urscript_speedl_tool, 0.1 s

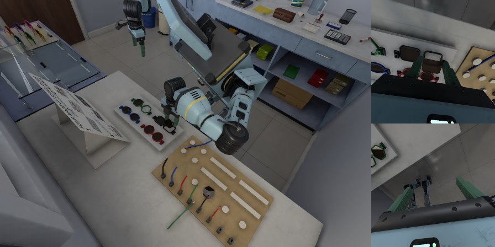R -228 589 961, 0 100 0, -52 0 86, 110. L -27 725 561, -7 99 -9, 74 -1 -67, 49. Base. Camera 793, 5 80 60, 100 -6 0

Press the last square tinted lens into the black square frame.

speedl(in_tool([0.000, 0.000, 0.000, 0.00, 0.00, 0.00]), a=5) # right
rq_move(0) # right
speedl(in_tool([0.000, 0.000, 0.000, 0.00, 0.00, 0.00]), a=5) # left
rq_move(152) # left
set_base([0.000, 0.000, 0.00])
